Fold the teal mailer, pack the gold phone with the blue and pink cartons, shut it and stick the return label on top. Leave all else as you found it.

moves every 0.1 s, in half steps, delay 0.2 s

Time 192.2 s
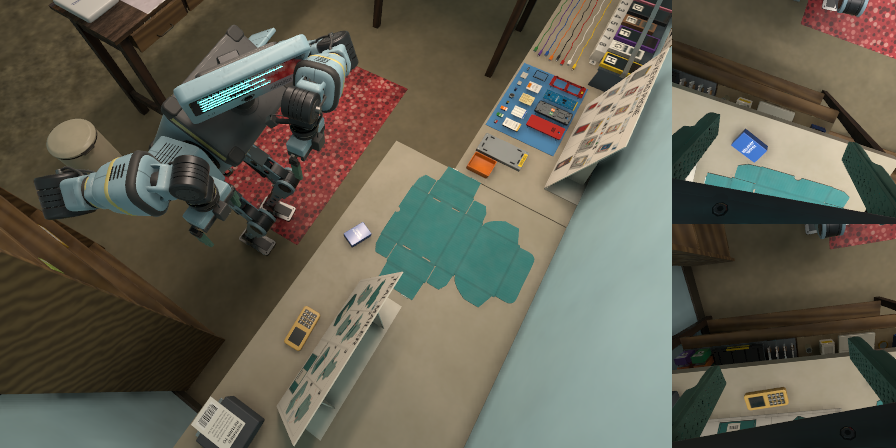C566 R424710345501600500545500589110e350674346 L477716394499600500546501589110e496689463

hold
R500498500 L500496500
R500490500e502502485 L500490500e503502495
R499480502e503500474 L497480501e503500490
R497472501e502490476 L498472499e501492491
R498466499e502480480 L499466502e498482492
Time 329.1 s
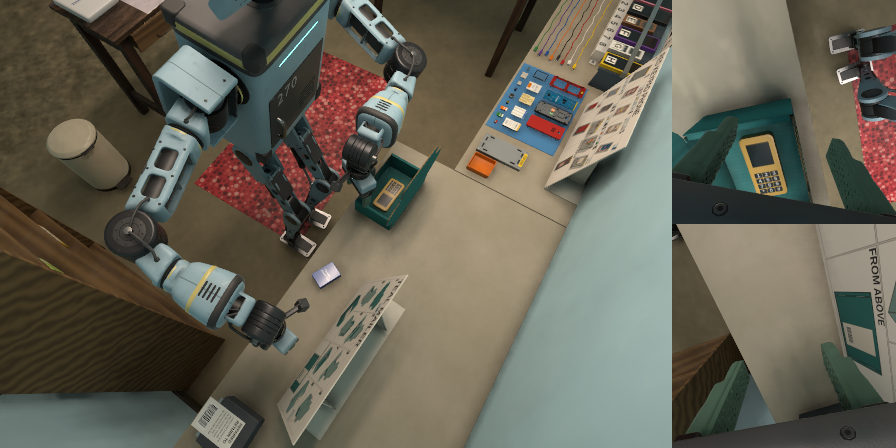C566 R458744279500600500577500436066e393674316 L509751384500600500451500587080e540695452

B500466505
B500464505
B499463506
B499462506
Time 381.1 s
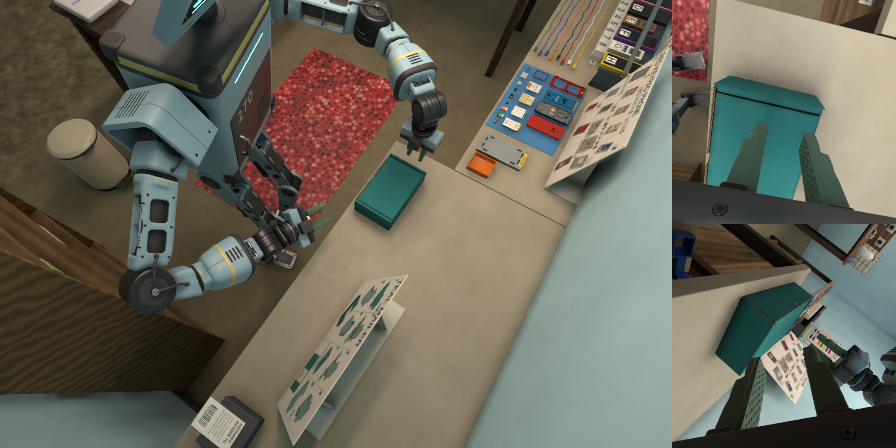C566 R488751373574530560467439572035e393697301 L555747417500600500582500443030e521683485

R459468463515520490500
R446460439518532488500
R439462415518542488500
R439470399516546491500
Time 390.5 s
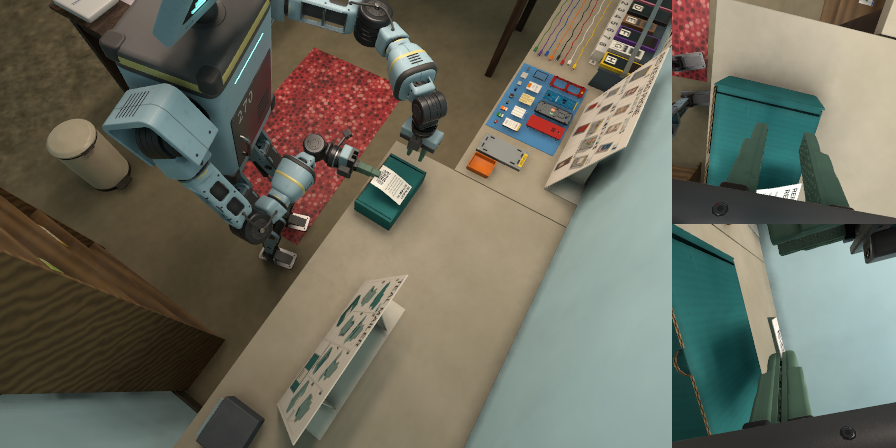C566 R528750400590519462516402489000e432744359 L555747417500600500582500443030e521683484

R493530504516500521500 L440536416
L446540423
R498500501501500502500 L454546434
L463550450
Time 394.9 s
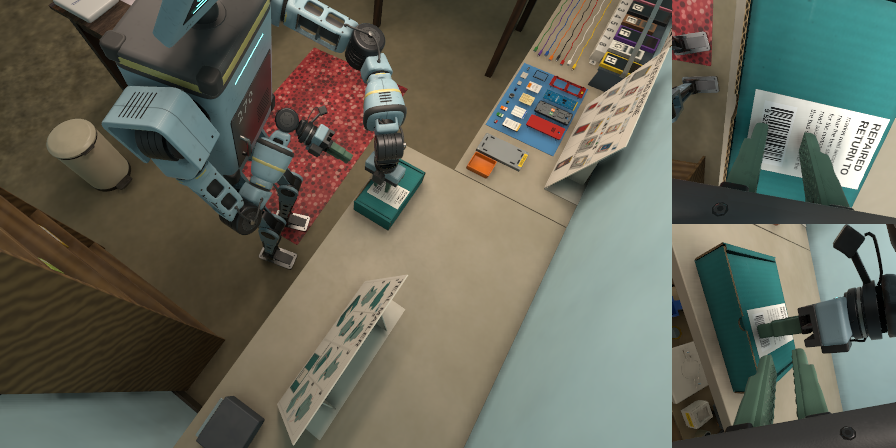C566 R505741411584542466535409475016e423748368 L530763400500600500582500442030e516693473

hold
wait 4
L499502498
hold
hold
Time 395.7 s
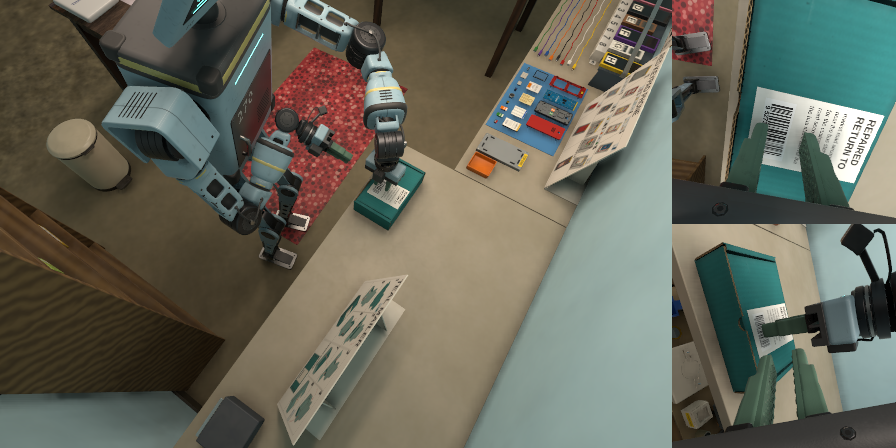C566 R505741411584542466535409475016e423748368 L530762400500600500582500442030e516693473

hold
R500490500500500500540 L522464506500500500530
R500480500500500500540 L547430515
R501476502500500500536 L572428540
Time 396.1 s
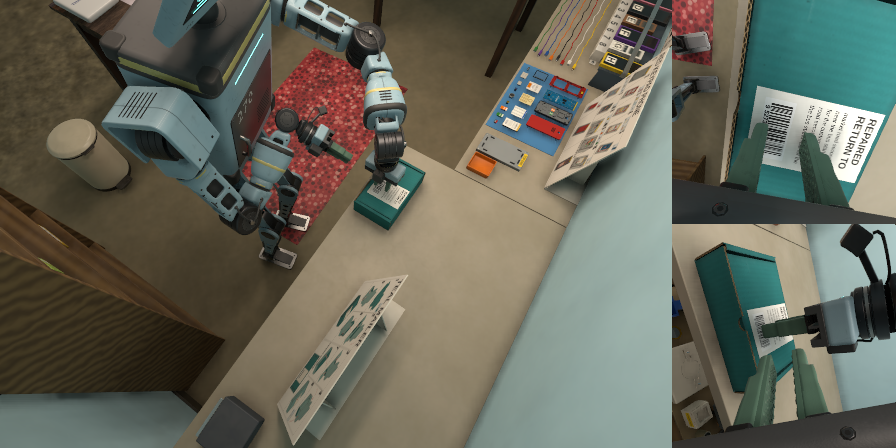C566 R505740411584542466535409475024e423748369 L531759400500600500582500442033e516691474

R501480502e497502515 L584450566
R500488500e492504514 L593456577
L588458573
L553476546
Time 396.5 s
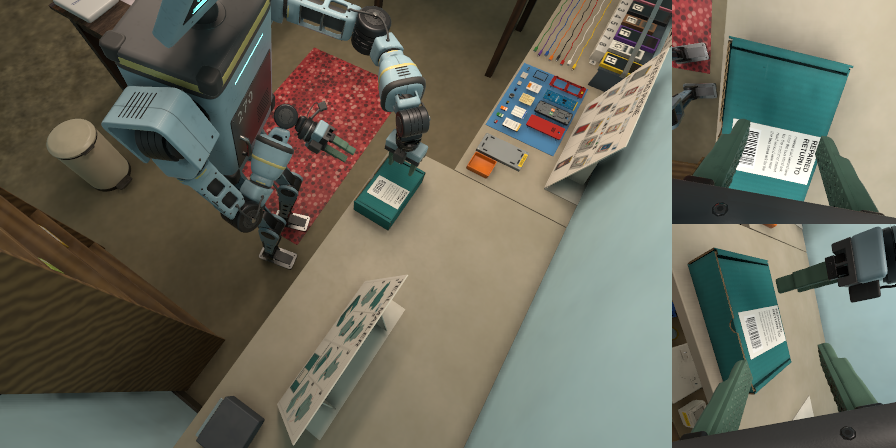C566 R505736411584542466535410475060e423749371 L549746412500600500582500442060e520684482

hold
hold
hold
hold
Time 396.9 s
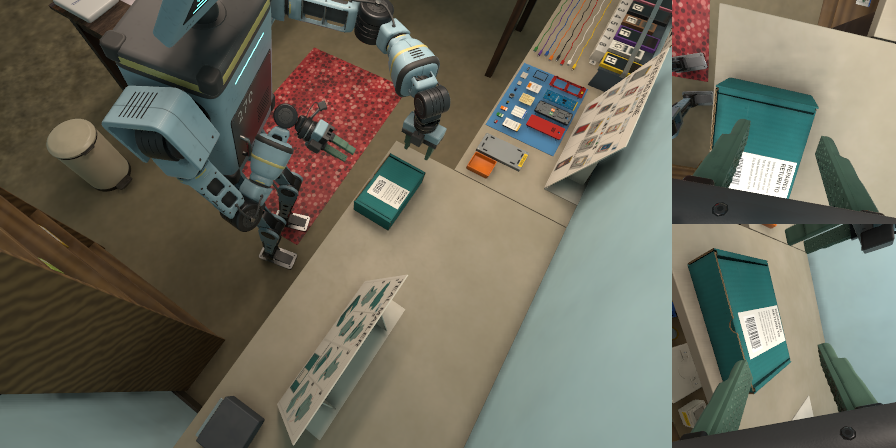C566 R505736411584542466535410475060e423749371 L556743418500600500582500442060e521682486

hold
hold
hold
hold
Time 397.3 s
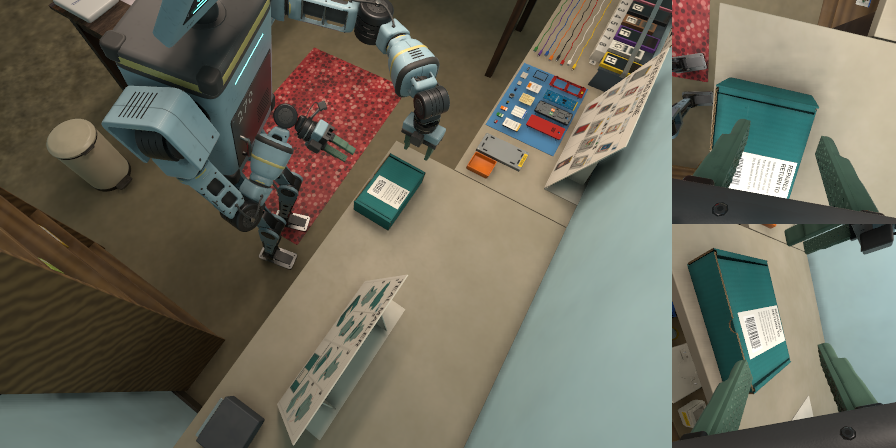C566 R505736411584542466535409475060e423749371 L556743418500600500582500442060e521682486

hold
hold
hold
hold
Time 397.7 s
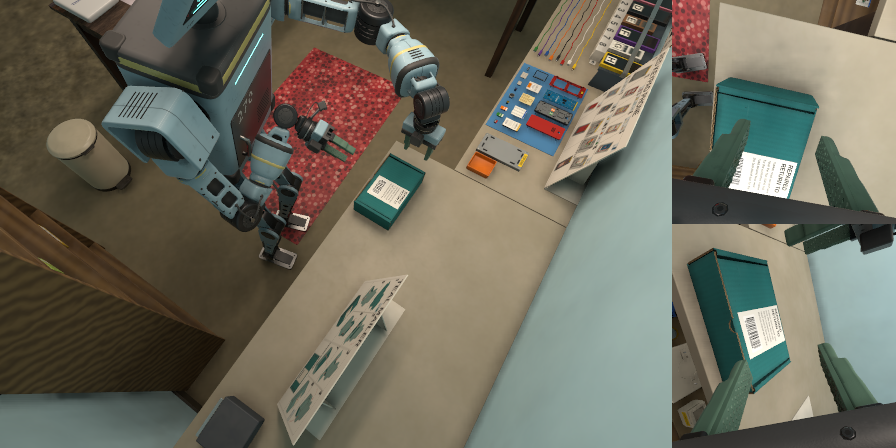C566 R505736411584542466535409475060e423749371 L556743418500600500582500442060e521682486

done
